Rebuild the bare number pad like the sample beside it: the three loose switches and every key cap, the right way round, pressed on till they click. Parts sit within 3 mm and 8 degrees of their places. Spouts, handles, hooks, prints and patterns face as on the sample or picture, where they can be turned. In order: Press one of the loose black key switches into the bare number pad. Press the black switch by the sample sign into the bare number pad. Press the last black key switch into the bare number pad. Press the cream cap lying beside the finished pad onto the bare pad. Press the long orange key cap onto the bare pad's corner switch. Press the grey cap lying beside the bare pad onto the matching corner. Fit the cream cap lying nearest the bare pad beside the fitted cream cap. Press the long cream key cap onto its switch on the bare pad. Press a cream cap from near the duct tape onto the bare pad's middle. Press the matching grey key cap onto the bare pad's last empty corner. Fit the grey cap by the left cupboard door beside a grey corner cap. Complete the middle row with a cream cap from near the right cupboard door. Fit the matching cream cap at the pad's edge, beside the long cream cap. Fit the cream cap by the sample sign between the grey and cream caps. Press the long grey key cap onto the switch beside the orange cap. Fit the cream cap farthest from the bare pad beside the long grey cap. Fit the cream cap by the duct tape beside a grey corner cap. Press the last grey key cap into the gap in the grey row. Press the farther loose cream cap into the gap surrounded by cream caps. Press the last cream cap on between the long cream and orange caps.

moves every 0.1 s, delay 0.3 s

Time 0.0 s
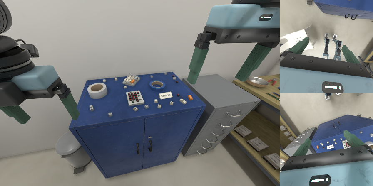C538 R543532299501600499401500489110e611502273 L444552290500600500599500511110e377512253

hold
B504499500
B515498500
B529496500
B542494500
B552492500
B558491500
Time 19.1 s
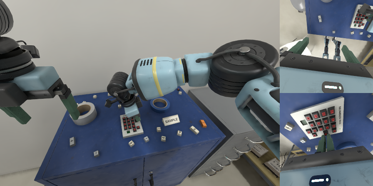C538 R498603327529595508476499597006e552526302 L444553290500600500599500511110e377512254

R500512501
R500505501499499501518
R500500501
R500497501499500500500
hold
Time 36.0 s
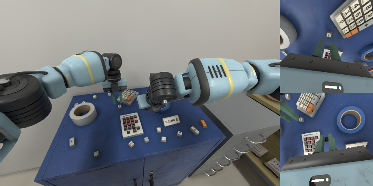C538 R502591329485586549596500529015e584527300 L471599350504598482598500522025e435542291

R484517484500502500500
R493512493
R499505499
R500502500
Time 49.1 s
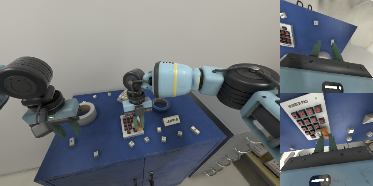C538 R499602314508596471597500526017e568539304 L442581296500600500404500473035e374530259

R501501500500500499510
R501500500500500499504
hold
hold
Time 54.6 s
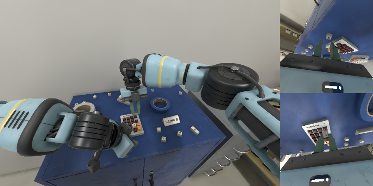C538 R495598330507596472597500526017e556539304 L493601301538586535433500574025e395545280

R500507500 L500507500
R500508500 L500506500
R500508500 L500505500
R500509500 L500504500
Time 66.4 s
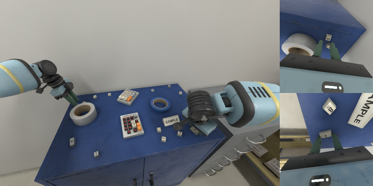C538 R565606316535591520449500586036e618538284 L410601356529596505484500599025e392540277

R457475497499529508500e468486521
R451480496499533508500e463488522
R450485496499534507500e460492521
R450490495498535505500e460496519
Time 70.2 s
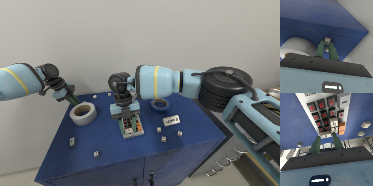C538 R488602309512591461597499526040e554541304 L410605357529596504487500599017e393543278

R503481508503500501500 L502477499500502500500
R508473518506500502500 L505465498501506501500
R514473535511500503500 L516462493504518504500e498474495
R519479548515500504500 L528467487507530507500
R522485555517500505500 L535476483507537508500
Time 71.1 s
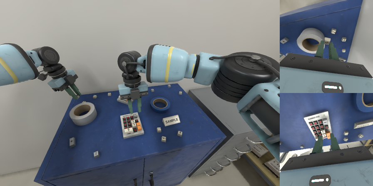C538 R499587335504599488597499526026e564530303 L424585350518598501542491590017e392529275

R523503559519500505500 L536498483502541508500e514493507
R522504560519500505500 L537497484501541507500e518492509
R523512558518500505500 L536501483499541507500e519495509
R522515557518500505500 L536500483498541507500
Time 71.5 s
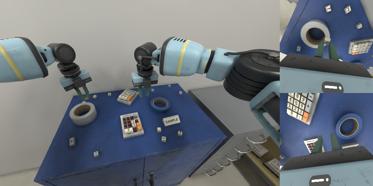C538 R507587358497599513597499526026e570530303 L438583344508600500583494555017e397524277

R521519554517500505500 L536502483496541506500
R516523543514500504500 L536504483495541506500
R511526531511500503500 L536505483494541506500e529499511
R505522516 L536507483493541506500e531499510
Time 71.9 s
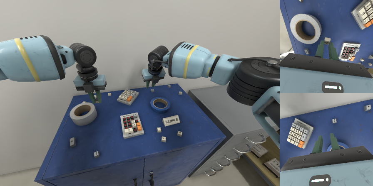C538 R518593385489591541597500526026e573538303 L456583335494600497599505488017e406523281

R501513505502500501500 L536508483492540506500e533502510
R499505501 L536511483491540505500e534506510
L534514484491538505500
L529518486491533504500
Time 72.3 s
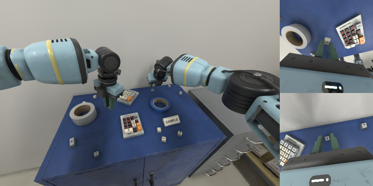C538 R521601394487586549597500526026e573544304 L472586327482598494573509432017e419523286

L523519489492526503500
L513515494495515502500
L505510498498506501500
L501505500
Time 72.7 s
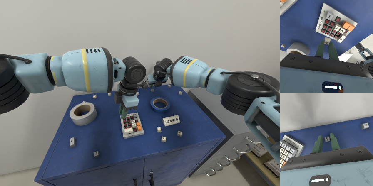C538 R521602394487586549597500526026e573544304 L484593321473596492531501405017e432528289

hold
L500500500
hold
hold
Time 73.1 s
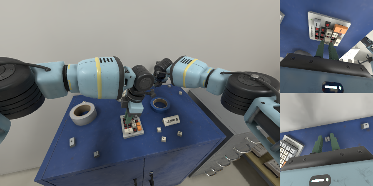C538 R521601394487586549597500526026e573544304 L486596321471596492526500404017e434530290

R500504500 L500505500500500499500
R499507500500499500500 L500510499501500498495
R499509500 L500511499
R500507500 L500509500500499500500
R500507500 L500508501
R500506500 L500507500500500500500e501500500
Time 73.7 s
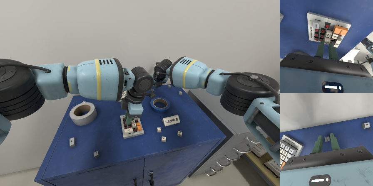C538 R521604394486586549596500527026e573545304 L486599321473596493526500404016e433532290

R500505500 L500508500
R500504500 L500509500
R500503501 L500506500
L500501500
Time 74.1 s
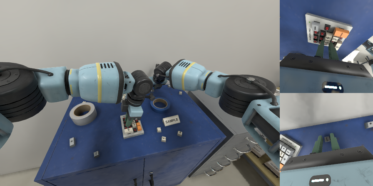C538 R521606394486586549596500527026e573547304 L486600321473596493527501404016e434532290

L500500500
hold
hold
R500500500500500500489 L500500500500500500510
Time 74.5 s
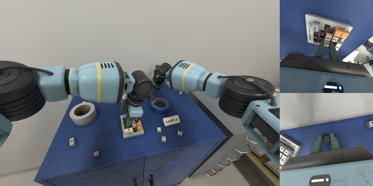C538 R521607394486586549596500527026e573547304 L486600321473596493527500404016e433532290

L500500500500500500504
hold
hold
hold
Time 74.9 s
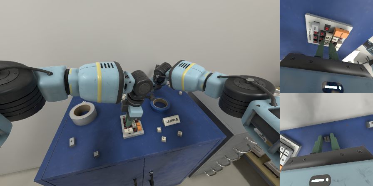C538 R521607394486586549596500527017e573547304 L486601321473596493527500404026e433532290

hold
R500497500 L500497500
R499491498500499500500 L499493498500500499505
R495478491499494499500 L493486490501499496500
R489469482497488497500e507478498 L484482481503497492500
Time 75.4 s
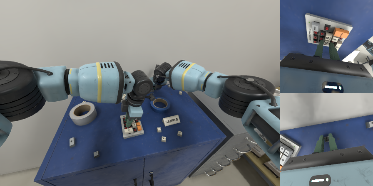C538 R521606394486586549596500527017e573547304 L486600321473596493527500404020e433532290

R480468471496481495500 L475486471505496488500
R474475462494475495500 L470492463506495485500
R471482456493470495500 L467500458505494483500
R469485452494467496500 L465504456505493482500e425507463
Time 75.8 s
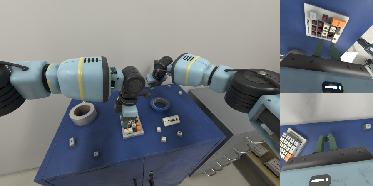C538 R516596387482588544590498543017e576539303 L480594314484599497530502405025e418527287

R467490449495465498500 L468511460504494484500e435512460
R467493448496464500500 L475516468504496487500e448517463
R467497449497464502500 L485516480502497492500e469516476
R467501450498464504500 L494511491500499496500e487509489
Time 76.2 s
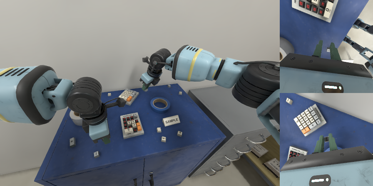C538 R502588363469593522555499584017e579536303 L464597295511599506540501408025e387530272

R467506450499465506500 L499506498
R467509450500465508500
R471513456500470508500 L500501500
R477518464501476507500
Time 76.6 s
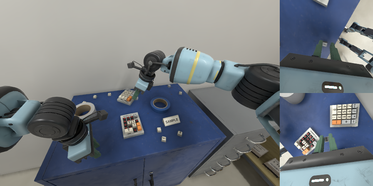C538 R489589344458591503511502599017e579540303 L461601291516598507541500409025e379534265

R485517478501485506500
R494513491500493503500
R499507497
hold
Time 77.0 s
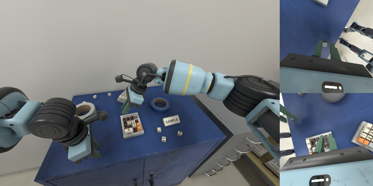C538 R479595329451586488475500597017e577548303 L461601291516598507541500409025e379534265

hold
hold
hold
R499506501497500499500 L499503501500499500500
R499511500495501499495 L498506502
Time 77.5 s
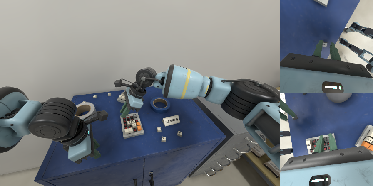C538 R479597328450586486473500596017e577549303 L461601291516598507541500409025e379534265

R499511500 L498507502500499500500
R500508501 L500506501
R501507500 L501506500
R501508500 L500506500
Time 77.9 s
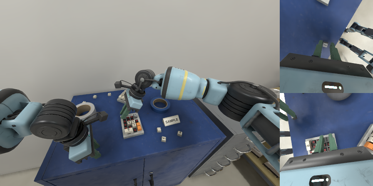C538 R478601328451585483474505597017e575552303 L460603291516598507543500410025e379535265

R500509500 L500505500
R500509500 L500503500
R500506500 L500502501
R500502500
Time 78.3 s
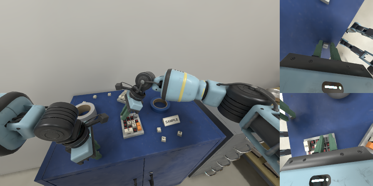C538 R478602328450585483474504597017e575553304 L461606292516598508543500410025e379537266

R500501500 L499501501
hold
hold
R500501500500500500510 L500500500500500500489
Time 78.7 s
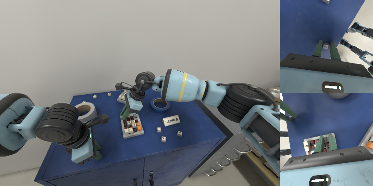C538 R478602328451585483474504597017e575552303 L460606292516598508543500410025e379537266

R500501500500500500504
hold
hold
hold
hold
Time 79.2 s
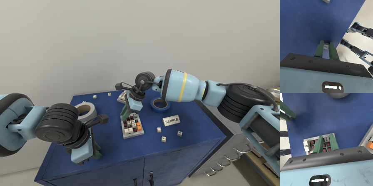C538 R478602328451585483474504597021e575553303 L460606292516598508543500410017e379537266

R500496500
R502491499500498499505 L500499500
R511484493503493498500 L500496500
R523479486506486496500e516482498 L502491502
R537481479508476495500e523481496 L508480511500501500500
R547488473509469494500 L515472522500503501500
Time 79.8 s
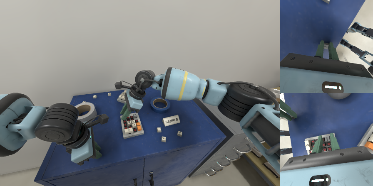C538 R480598327453586482470503595026e577550303 L460605291516598507543500410017e379537265

R553496471509466493500 L525473539500505501500
R554501471507464493500 L535479552500506500500e540490530
R553506471505464493500 L540488558500507500500e549496533
R551511471503465494500 L539496559501507500500e552502531
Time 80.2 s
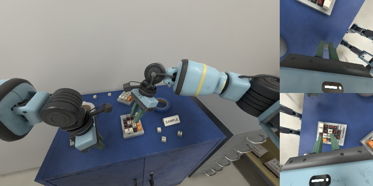C538 R499592316469592478434495575026e589544301 L467595301516599507539500408017e386532271

R543517475502470495500 L534504551501506500500e547508525
R533521481500477497500 L527509540501505500500e538512518
R518518489499486498500 L516511525501503500500e524508510
R507512496 L506510511e511507505
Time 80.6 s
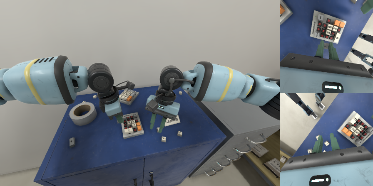C538 R522597303490596473405498530026e600545296 L485593326517599504528499404017e407532284

R501505499500499499500 L500505503e502502501
Le499502500
R500500500 L500500500
hold
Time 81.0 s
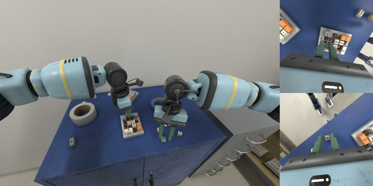C538 R525602302494596471402500521026e603547295 L488596331517599504527500404017e414535287

hold
hold
R499503500 L500506500
R499506501 L500511501499501499495
R500507501 L499511501
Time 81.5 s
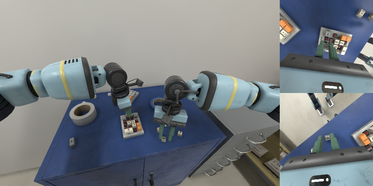C538 R525602302494596471402500521026e603547295 L488596331517598505527500404017e413535287

R500507501 L499508501
R500506500 L500508500
R500506500 L500508500
R500505500 L500508500
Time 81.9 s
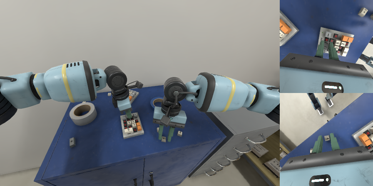C538 R525605302494596471402500522026e602549295 L488600331518598504526499403016e413538287

R500504501 L500509500
R500502501 L500506500
L500502500
R500501501500500500489 L500501500499500500510
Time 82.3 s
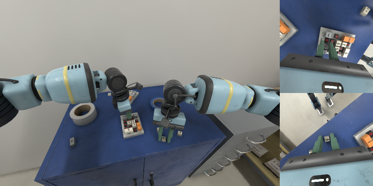C538 R525607302494596471402500522026e602550295 L488601332518598504526500403016e413539288

L500501500500500500505
R500500500 Le501496500
hold
hold
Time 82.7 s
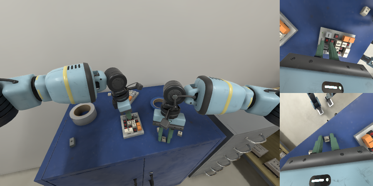C538 R525607302494596471402500522017e602550295 L488601331518598504526499403023e413539287

hold
R500497500 L500497500
R499491501500501500500 L499491502500498500504
R491482503501506500500 L493482510501492501500
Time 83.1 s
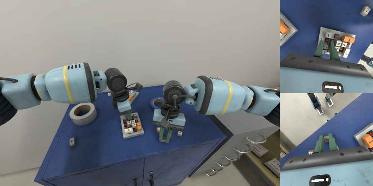C538 R525607302494596471402500522017e602550295 L488601331518598504526499403021e413538287

R481474507502513499500e488484506 L486475519503485502500
R467474512502523499500e478482510 L476477532505475501500
R456479516502530499500e470485512 L469484542507468500500
R451487518501534500500e467490512 L465491547509464499500
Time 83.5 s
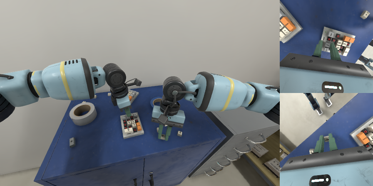C538 R519598304491596475406500535017e600546296 L484593337515598510541503409025e413534287

R450492520501536501500e467491510 L465494549510463498500
R451498519500536502500 L465500548511464496500
R452500519500534502500 L466503548512464494500
R458506516499530503500 L465509547512465492500e503509503
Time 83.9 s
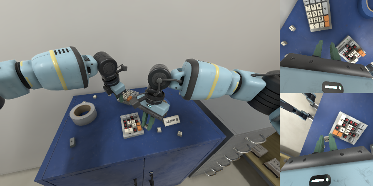C538 R501594311482597482431500572017e586541301 L471589355508596526578510439025e412531286

R466510513499524503500 L467513546512467491500e507511504
R481510508499514502500 L473519538511473492500
R492507504500506501500 L481522528509480494500
R498505501 L489520516506489496500
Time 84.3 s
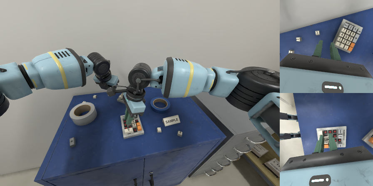C538 R482596318473596491471500596017e573541304 L454593377499589545600505493025e414535287

L496512506
L499505501
L501502500500500500500
L501501500
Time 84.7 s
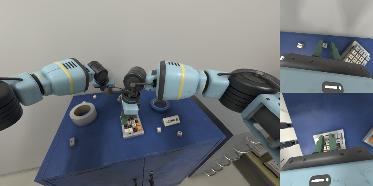C538 R481598319472596492473500596017e571542304 L450600383496586551600500508025e415541288

hold
hold
R501505500500501500500 L500504501
R501510500500501500495 L500507501500499500500
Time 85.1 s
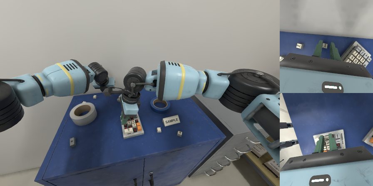C538 R481598319472596492473500596017e571542304 L450600383496586551600500508025e415541288

R501511500 L500508501
R500509500 L500506501
R500508500 L500506500
R500507500 L501506500
R501508500 L500505500
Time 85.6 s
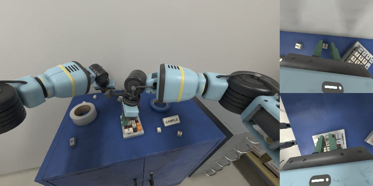C538 R481601319472596493474500597017e572544304 L450603384496586551600500509025e416543288

R501509500 L500504500
R501506500 L499503500
R501502500
R501501500 L500501501
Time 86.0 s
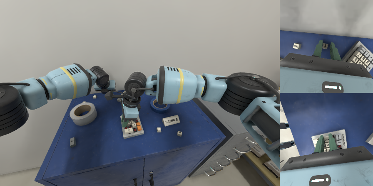C538 R481603319471595493474499597017e572545304 L450605384496586551600500509025e416544289

hold
R500501500500500499510 L501500500500500500489
R500501500500500499505 L500500500
hold
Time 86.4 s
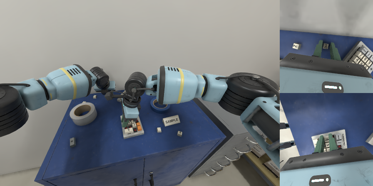C538 R481602319472596493474500597017e572545304 L450606384496586551600500509025e416544288

hold
hold
hold
R500496500 L500496500
